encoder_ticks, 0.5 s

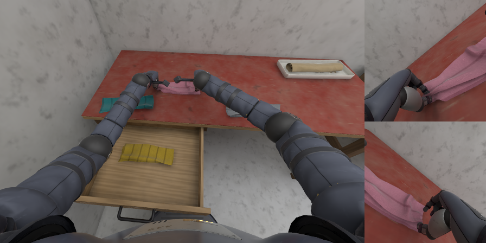R joints 60 15 -68 67 12 -60 64, 734 -78 850, 28 -3 -96, 96 -8 28, 16, tips 15 25 124, 15 69 125, 7 43 74, -10 40 66, -21 39 60. L joints 45 9 -30 59 10 -45 21, 766 144 821, 30 -2 -95, -95 8 -30, 0, tips 15 -37 125, 17 -53 126, 6 -45 63, -10 -43 56, -22 -42 51. Torso joints 673. Base. Head 0 54. Camera 123 0 1375, 58 0 -81, 0 -100 0
2729,2219,1273,2814,2184,1363,2779,16,15,25,124,15,69,125,7,43,74,-10,40,66,-21,39,60,2564,2152,1711,2716,2157,1540,2287,0,15,-37,125,17,-53,126,6,-45,63,-10,-43,56,-22,-42,51,673,0,0,2048,2048,2666

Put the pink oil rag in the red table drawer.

2780,2177,1304,2695,2338,1339,2649,17,14,24,124,15,69,125,7,43,74,-10,40,66,-21,39,60,2564,2152,1711,2714,2158,1541,2287,0,18,-64,113,21,-26,113,6,-44,63,-10,-43,56,-21,-41,51,673,0,0,2048,2047,2666
